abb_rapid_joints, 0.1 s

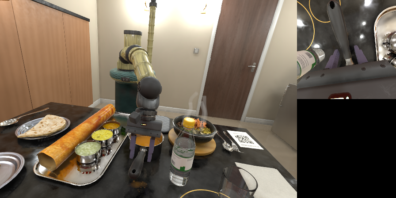R joints -23 81 1 32 -12 50 30, 768 269 63, 32 -1 -95, -2 -100 0, 47. Torso joints 677. Camera 1145 326 391, -94 -12 -32, -15 99 8
MoveAbsJ [-22.8,80.7,1.3,32.5,-11.6,50.0,29.9], vmax, fine, tool0;
g_MoveTo 47.5;
Set_torso [677.5];

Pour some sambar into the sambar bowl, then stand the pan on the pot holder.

MoveAbsJ [-22.4,82.8,1.7,29.3,-11.3,51.4,29.1], vmax, fine, tool0;
